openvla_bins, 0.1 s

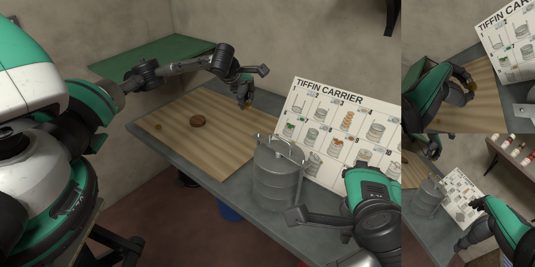R 265 128 498, 23 50 83, 30 -85 43, 96, tips 15 -12 123, 21 106 124, 4 106 125, -13 107 122, -28 104 102. L 139 -94 873, 12 77 63, -47 60 -65, 14, tips 14 -33 123, 24 -67 125, 6 -59 123, -10 -43 56, -22 -41 51. Base. Camera 706, -10 -79 -60

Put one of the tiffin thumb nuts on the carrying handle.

128 128 128 128 128 128 255 128 128 128 128 128 128 128 128 128 128 128 128 128 128 128 130 129 124 126 125 127 0 128 128 128 128 128 128 128 128 128 128 128 128 128 128 128 128 128 128
